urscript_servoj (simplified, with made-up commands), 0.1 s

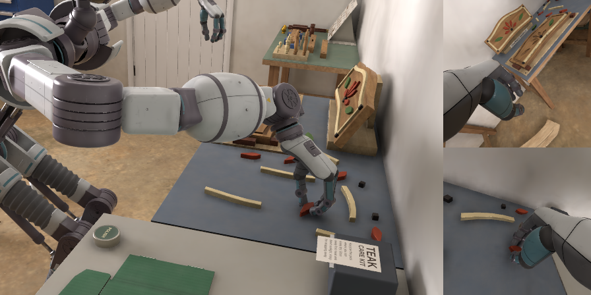R joints 137 52 -106 100 58 -78 88, 852 -329 26, 0 -1 -100, 82 -57 0, 14, tips 22 38 153, 33 71 154, 9 75 155. L joints 147 111 -86 104 110 -84 -34, 454 681 175, 0 0 -100, -86 51 0, 19, tips 21 -38 154, 34 -77 155, 9 -77 155. Torso joints 273. Camera 721 -1272 609, -9 89 -44, 99 13 6
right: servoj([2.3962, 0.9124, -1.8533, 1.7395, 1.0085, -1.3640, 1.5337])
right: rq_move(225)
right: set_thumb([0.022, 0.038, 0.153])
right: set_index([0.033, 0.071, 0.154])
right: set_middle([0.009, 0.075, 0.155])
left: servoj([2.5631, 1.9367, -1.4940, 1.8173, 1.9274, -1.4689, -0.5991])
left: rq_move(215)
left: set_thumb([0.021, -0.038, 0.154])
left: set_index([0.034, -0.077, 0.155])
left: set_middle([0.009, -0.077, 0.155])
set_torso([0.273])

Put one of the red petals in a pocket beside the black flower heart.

right: servoj([2.4108, 0.9144, -1.8373, 1.7411, 1.0246, -1.3794, 1.5104])
right: rq_move(255)
right: set_thumb([0.022, 0.045, 0.151])
right: set_index([0.033, 0.068, 0.153])
right: set_middle([0.009, 0.071, 0.153])
left: rq_move(214)
